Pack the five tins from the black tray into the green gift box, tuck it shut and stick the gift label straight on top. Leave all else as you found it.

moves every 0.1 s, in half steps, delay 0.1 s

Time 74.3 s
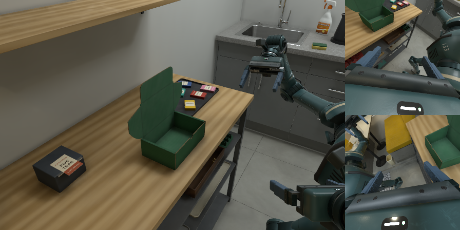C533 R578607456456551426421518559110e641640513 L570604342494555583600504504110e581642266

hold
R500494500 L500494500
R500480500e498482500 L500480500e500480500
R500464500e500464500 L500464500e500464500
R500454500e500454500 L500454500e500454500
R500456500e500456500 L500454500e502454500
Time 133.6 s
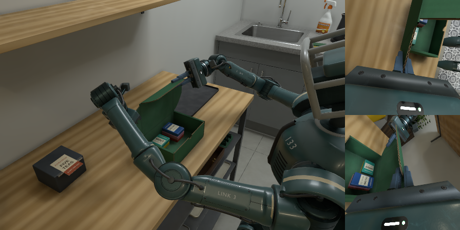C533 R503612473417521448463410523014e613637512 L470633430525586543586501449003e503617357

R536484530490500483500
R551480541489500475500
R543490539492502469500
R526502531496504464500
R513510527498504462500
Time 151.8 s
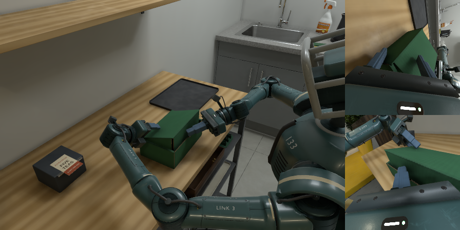C533 R516645439409527468467500594000e614635513 L482649445546552572569428508081e502630346

hold
R496502502
R506500497
R515494490
R519472486501500494500e490466503
R520450480505500487500 L502510498
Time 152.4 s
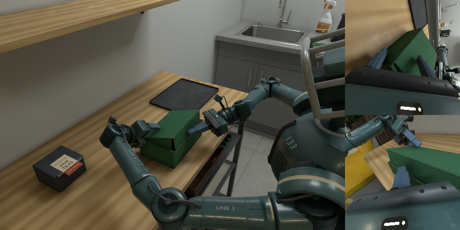C533 R519643437410529468467500594000e614633513 L482650445547552572569428507081e502630346

R510434485508500481500 L485498490
R498430496509502477500 L465482480496496498496
R476452523509506475500 L455468473498484496500
R463482544509508473500 L458464471495474494496
R462512555507510475500 L463468472493468495500
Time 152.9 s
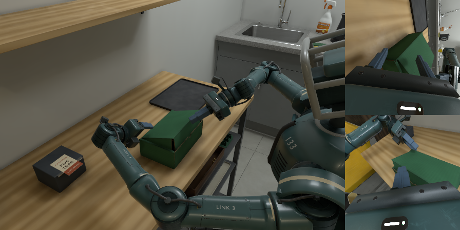C533 R516630440417549475471500596000e607615512 L474644440541553574566426517074e501627343

R469530550506510481500 L465472472493466495496
R489544527503506490500e502506502 L465472472495466493500
R505550506e509514505 L464476470495466491496
R511548495 L464482466497466488500
R509548495 L461488462500468486496
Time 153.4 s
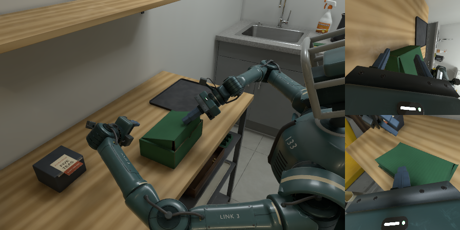C533 R513640446420557479475500597000e607616512 L465638432520555581551423539066e501623331

R508542497 L457496459504470483500
R506534497 L457500455506470481496
R504526498 L456504453508472479500
R502518498 L454506451508472479496
R500510500 L452508451507472477500
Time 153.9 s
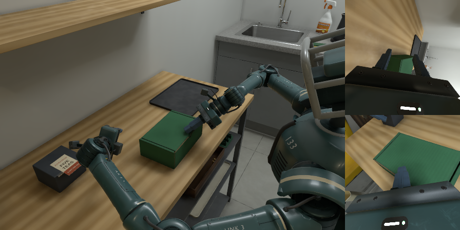C533 R515648446420557480475500597000e608621513 L453638420506548588524414545054e502625320

L454506451510472479496
L454508451510472479500
L454508451508472479496
L454506449508472479500
L454508449507472477496e507500477
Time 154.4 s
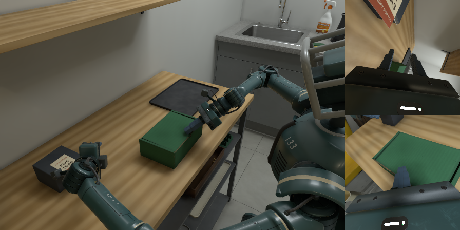C533 R515648446420557479475500597000e608621513 L439640405490541591491409540042e505627312

L452508449507472477500e506496481
L454506451510472479500
L454508449510472479500
L454508449508474479500
L463506460506478483500
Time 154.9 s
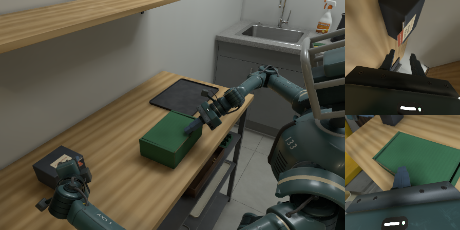C533 R515648445420557479475500597000e608621513 L428641393476537590466410528042e506627307

L475504473505484489500
L488502485
L496500496500498498500
hold
hold
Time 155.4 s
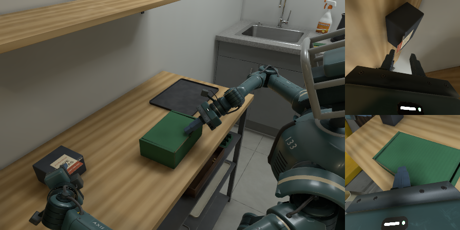C533 R515648446420557479475500597000e608621513 L424642389472537589459412524042e507627307

hold
hold
R496480504500500498500 L495498529
R493458511500498498500 L490500555500500500497
R478458537500492500500e519470504 L486512568
R463474561500484500500 L483526564
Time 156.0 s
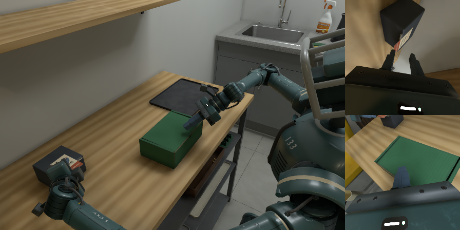C533 R513642449421558477472500596000e609617513 L423643398472537589459412524039e504628314

R454482576500482500500 L484528554
R452488576500482500500 L484532552
R464492558500486500500 L490520539
R478492539500490502500 L490508521500498502500
R488496519500494500500 L492502515502498502497
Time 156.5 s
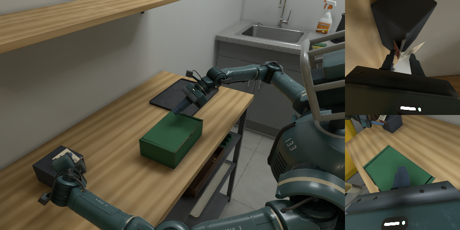C533 R503639466425557467460500591000e612618514 L420648408473538588459412525040e502630325

R495502509500498500500 L491500511502498502508
L493496507502498504500
L492494503502498504496
hold
L492492503502498504496
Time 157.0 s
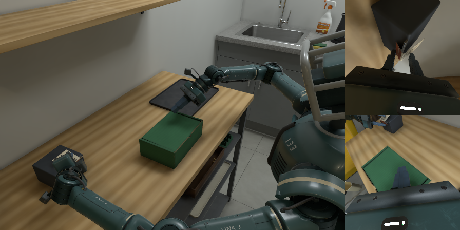C533 R503639467425557466459500591000e612618514 L420649409473539588458413525036e502630326

hold
L492492501502498504496
hold
L492492501504498504496
hold
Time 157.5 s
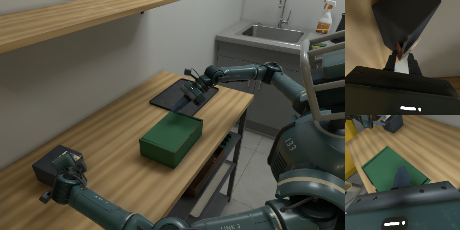C533 R503639467425557466459500591000e612618514 L420649409473538588458413525027e502630326

L494492499502498504496
hold
L494490499502498504496
hold
L492490499502496502496
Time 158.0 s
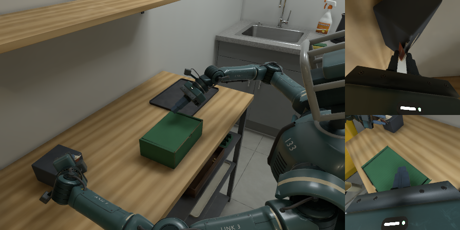C533 R503639467425557466459500591000e612618514 L420649409473538588459412525021e502630326

hold
L494490499502498504496
hold
L494490499502498504496
hold
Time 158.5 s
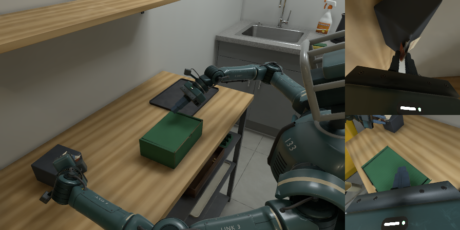C533 R503639467425557466459500591000e612618514 L420649410472538588459412525014e502630326

L494492497502498502496
hold
L492492497502498502496
hold
hold
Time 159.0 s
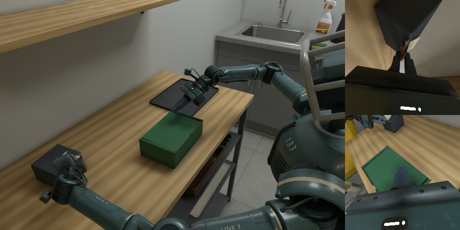C533 R503639467425557466459500591000e612618514 L420649409473538588459412525012e502630326

L500502500500500500500
hold
L498502500500500500497
hold
L498502500500500500497
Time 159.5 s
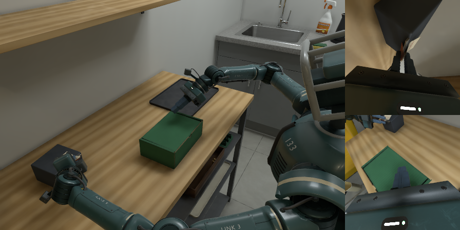C533 R503639467425557466459500591000e612618514 L421649409473538588459413526011e502630326

hold
L502498498
L506496497
L509494495
L509492495
hold
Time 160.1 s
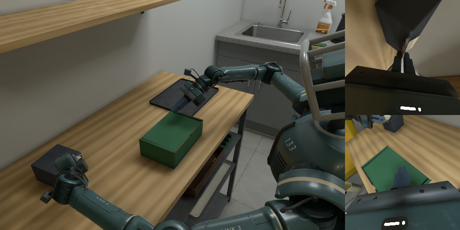C533 R503639467425557466459500591000e612618514 L422648409473539588459413526007e502630323

hold
hold
hold
L498498500500500500497
L498496502
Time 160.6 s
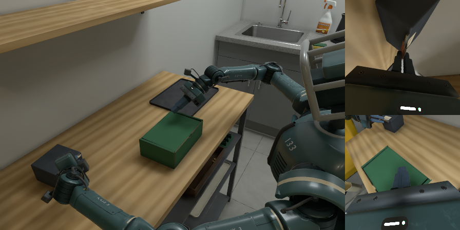C533 R503639467425557466459500591000e612618514 L422647409473538588459413526007e502630323

hold
hold
hold
hold
L498494502502498502505
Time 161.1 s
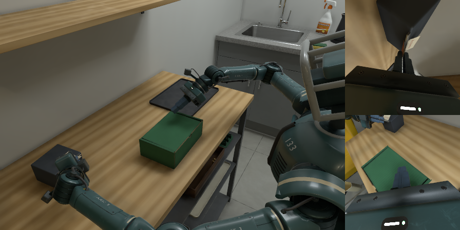C533 R503639467425557466459500591000e612618514 L423648408474539588458413526005e502629323

L502492500
L508490497
L513484494
L519476492
L519472492500502500500
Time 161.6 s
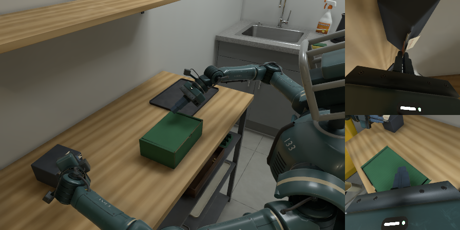C533 R502639467425557466459500591000e612618514 L424647408473539588458413526003e503629318

L513482492500502500490
L510492497
hold
L502498500
hold
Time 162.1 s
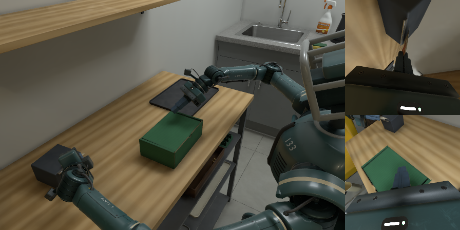C533 R503639467425557466459500591000e612618514 L427642406473538589459412525001e504627316

hold
hold
hold
R500498500494502497500 L508488497
R502494500485504494507 L515474494
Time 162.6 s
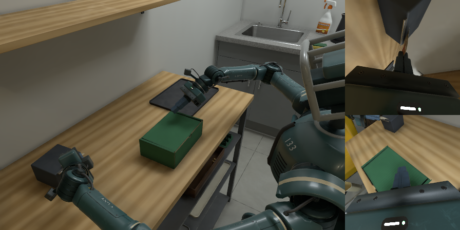C533 R503639467425557466459502591000e612618514 L428641406474538589459413525001e504627315

R504492500477506489500 L527458493
R506490499472508485508 L540452497502502500500
R506488499470508485500 L554460514506504501500
R504486500468508485503 L564476531508506503500
R504486502466508484500 L571486544510508503500
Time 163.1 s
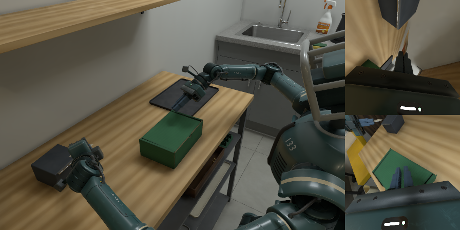C533 R504636467429556456468530590012e612619514 L440631409475535591460411523001e506624307

R504488500466508484503 L576490548512510503500
R506488499468508485500 L576490550513510505500
R504488500468508485504 L576490550513510505500
R504488502468508484500 L576490550513510505500
R504488500468508484503 L576492550512510503500
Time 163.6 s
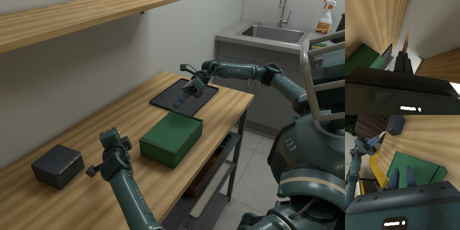C533 R505633467433550445481560578019e612621514 L461629422482523596466407516001e508625304

R504486500468510484500 L576490550512510503500
R504486500468510484504 L576490552513508505500
R504486502468508485500 L576490550513508505500
R504486502468508485503 L576490550513510505500
R504486502468508484500 L576490550512510503500
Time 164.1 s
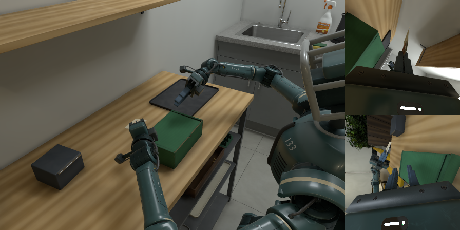C533 R506629467435542437497582557029e613623514 L481626435490511599470405508001e506624308

R504486502468508484503 L576490550512510503500
R504486502468508485500 L578490550513510505500
R504486502468508485504 L574490546513508505500
R504486502468508484500 L561492537510506503500
R502486502468510484503 L541496528506504503500
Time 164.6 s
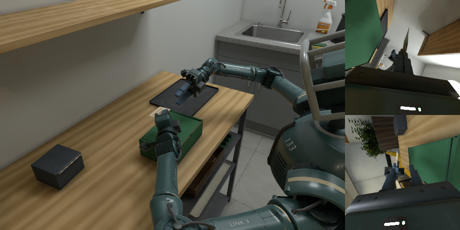C533 R507625467435531431514595529036e615625514 L501624447497500600473404499001e503612318

R502486502468510484500 L522498514
R502486502470508485500 L506498503502502500500
R502486502475506489500
R502492500483504492500
R502496500491502495500e506496501
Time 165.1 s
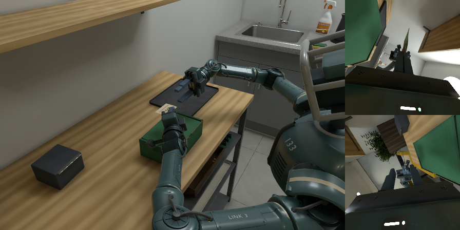C533 R508622468433521429526596504039e617626515 L503623449499498600473404498001e503612320

hold
hold
hold
R489506493500500500497
R476512485500500500496
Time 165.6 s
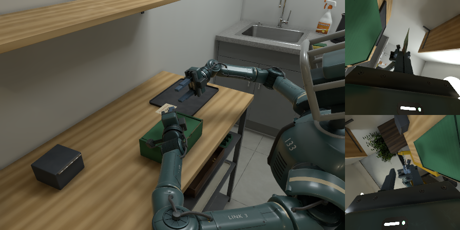C533 R507622467433521429527596502036e616625515 L503623449499498600473404498001e503612320

R463520474500500500496
R456522467500500500496
R460518464
R468512469
R477508476
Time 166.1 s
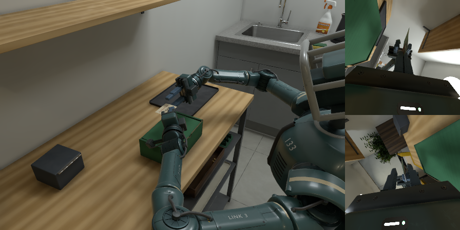C533 R497627459433521429527596503031e606627512 L503623449499498600473404498001e503612320

R484504484
R491502491
hold
hold
R500500500500500500496
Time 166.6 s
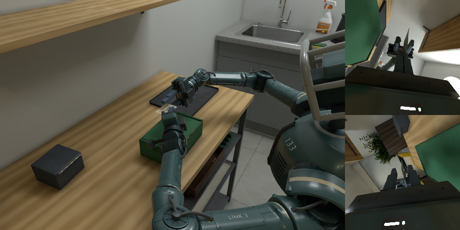C533 R495627457433521429527596503031e604627511 L503623449499498600473404498001e503612320

hold
R500500500500500500496
hold
R502500500500500500496
hold
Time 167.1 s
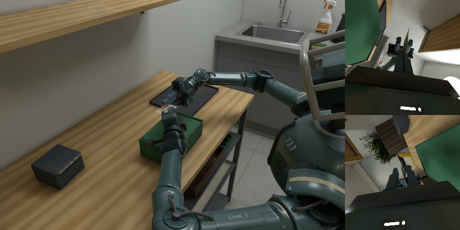C533 R495627457433521429527596503019e604627511 L503623449499498600473404498001e503612320

R500500500500500500496
hold
R500500500500500500496
hold
R500500500500500500497
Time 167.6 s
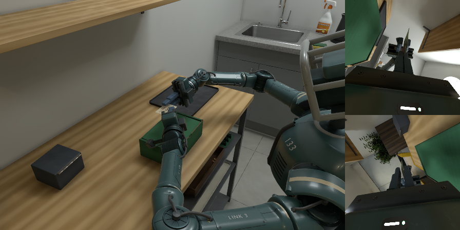C533 R495627457433521429527596503011e604627511 L503623449499498600473404498001e503612320

hold
R500500500500500500497
hold
hold
hold
L500500500500500500523
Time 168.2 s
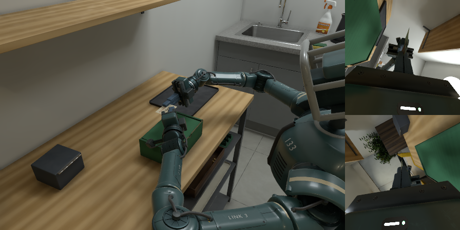C533 R495627457433521429527596503000e604627511 L503623449499498600473404498001e503612320

hold
hold
hold
hold
hold
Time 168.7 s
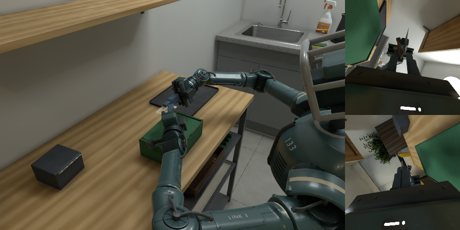C533 R495627457433521429527596503000e604627511 L503623449499498600473404498024e503612320

L502500498498498500508
L504500496498496500500
L507498491498494500517
L506498485498492500500
L506498481498490500522
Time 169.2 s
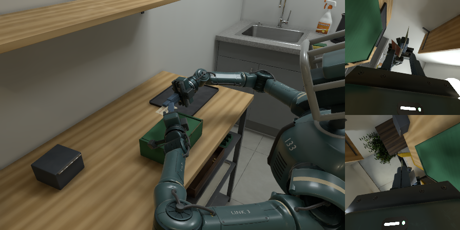C533 R495627457433521429527596503000e604627511 L505623447495499600473404498047e504605319

L506498479498490500500
L506498481498490500514
L505498487498492498500
L503500494498496498500
hold
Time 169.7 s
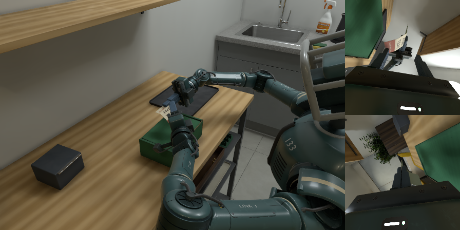C533 R495627457433521429527596503000e604627511 L506623443487501599473404498070e507597318

hold
hold
L506498495
L509498489
L513496486
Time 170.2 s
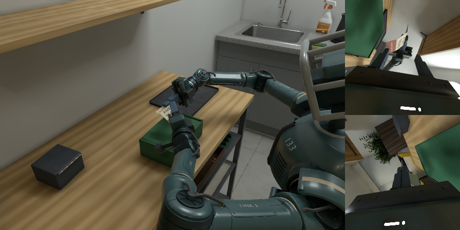C533 R495627457433521429527596503000e604627511 L507623441487501599473404498070e507597316

L511498489
L507498493
hold
hold
hold
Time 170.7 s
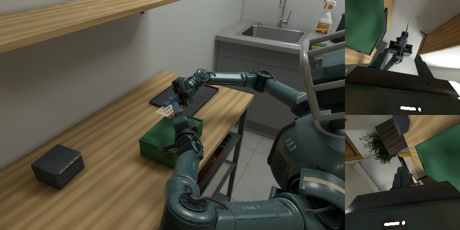C533 R495627457433521429527596503000e604627511 L508622440487501599473404498070e508596315

L498502502500500500496
L494502505
L491502509500500500496
L489502511
L489502511500500500496
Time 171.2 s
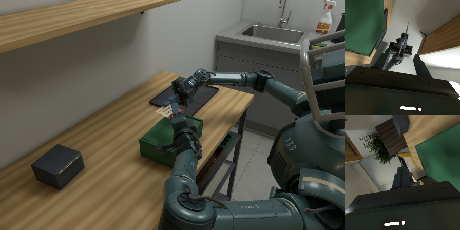C533 R495627457433521429527596503000e604627511 L507623441487501599473404498062e507597316

L493502507
L496500502500500500496
hold
L500500500500500502496
hold
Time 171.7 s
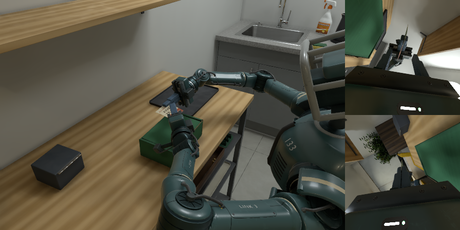C533 R495627457433521429527596503000e604627511 L506623442487501599473404498050e507598317

L500500500500500500496
hold
L500500500500500500496
hold
L500500500500500500496
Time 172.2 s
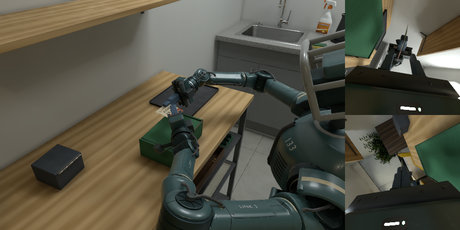C533 R495627457433521429527596503000e604627511 L506623442487501599473404498042e507598317

hold
L500500500500500500496
hold
L500500500500500500496
hold
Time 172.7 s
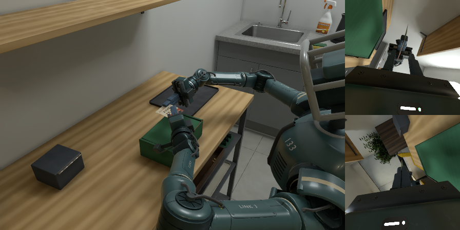C533 R495627457433521429527596503000e604627511 L506623442487501599473404498030e507598317

L500500500500500500496
hold
L500500500500500500496
hold
L500500500500500500496
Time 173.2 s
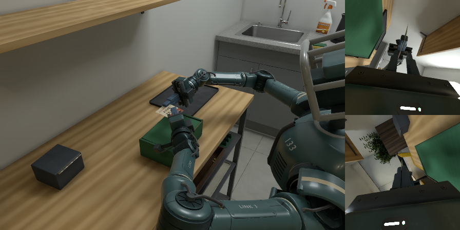C533 R495627457433521429527596503000e604627511 L506623442487501599473404498022e507598317

hold
L500500500500500500496
hold
L500500500500500500496
hold
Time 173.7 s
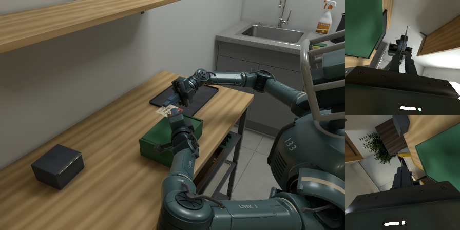C533 R495627457433521429527596503000e604627511 L506623442487501599473404498010e507598317

L500500500500500500497
hold
L500500500500500500497
hold
hold
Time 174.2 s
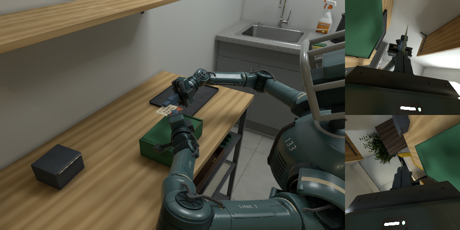C533 R495627457433521429527596503000e604627511 L506623442487501599473404498000e507598317

hold
hold
R500500500500500500516
hold
hold
hold
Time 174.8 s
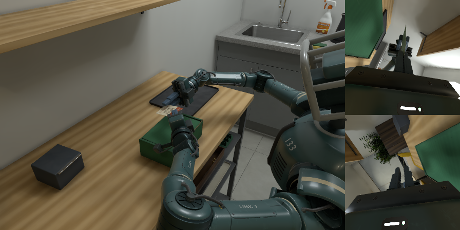C533 R495627457433521429527596503016e604627511 L506623442487501599473404498000e507598317

hold
hold
R503498506
R512496513
R523494524
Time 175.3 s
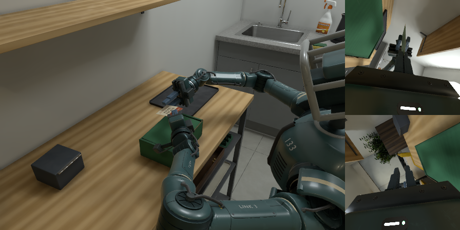C533 R496627458433521429527596503016e605627512 L506623442487501599473404498000e507598317

R532490535
R532490537504498504500
R525496527511496507500
R516502518517494512497 L500502502498498500500
R508504513526492517500 L502506502496496500500
